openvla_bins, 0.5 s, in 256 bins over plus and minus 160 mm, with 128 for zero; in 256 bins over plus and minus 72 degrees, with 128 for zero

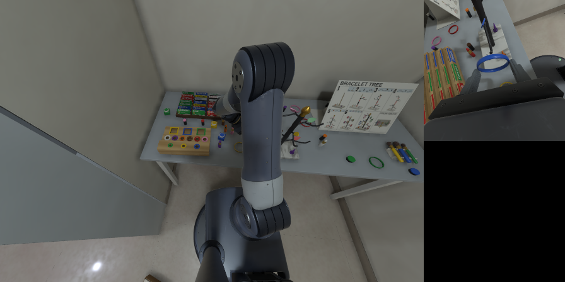R 210 -50 723, 75 43 51, -11 84 -54, 67. Base. Camera 742, 0 -54 -84

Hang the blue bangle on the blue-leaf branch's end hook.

133 130 131 128 128 126 143 128 128 128
